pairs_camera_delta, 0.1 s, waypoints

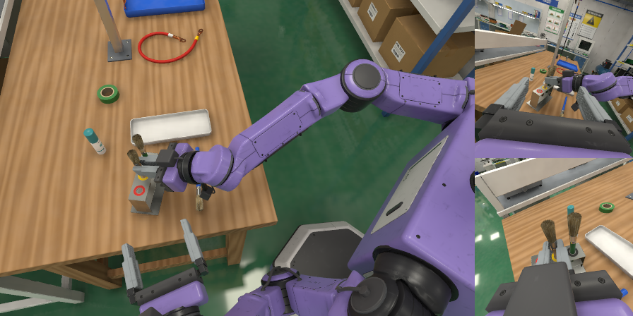R -215 19 685, -89 -1 45, 25 -84 48, 14. L -136 141 519, -38 -78 50, 92 -38 11, 94. Camera 750, 3 -49 -87

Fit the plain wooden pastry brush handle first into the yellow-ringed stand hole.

R: position x=+0 y=+0 z=+0 grip=-14 | L: position x=+0 y=+0 z=+0
